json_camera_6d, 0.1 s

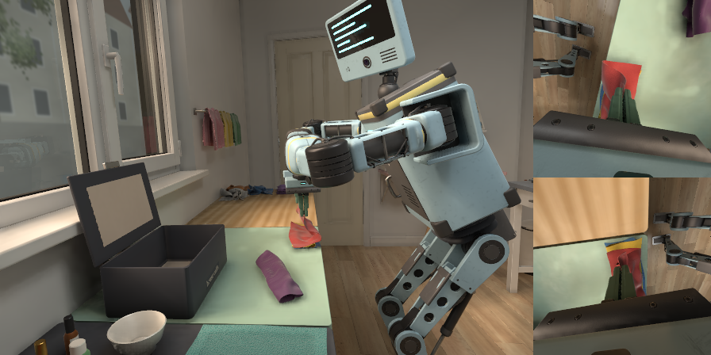R 128 91 1272, 6 100 6, 100 -6 -2, 2. L 124 117 1065, 7 97 22, -100 6 3, 2. Base. Camera 389, -5 -99 -14
{"right": {"position": [0.128, 0.091, 1.272], "rotation": [0.017, -0.058, 0.998, 0.998, -0.058, -0.020], "gripper": 0.002}, "left": {"position": [0.124, 0.117, 1.065], "rotation": [-0.017, 0.219, -0.976, -0.998, 0.062, 0.031], "gripper": 0.002}, "base": [0.000, 0.000, 0.000]}

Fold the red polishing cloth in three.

{"right": {"position": [0.116, 0.102, 1.274], "rotation": [0.015, -0.059, 0.998, 0.998, -0.056, -0.019], "gripper": 0.000}, "left": {"position": [0.112, 0.129, 1.067], "rotation": [-0.016, 0.219, -0.976, -0.998, 0.059, 0.029], "gripper": 0.000}, "base": [0.000, 0.000, 0.000]}
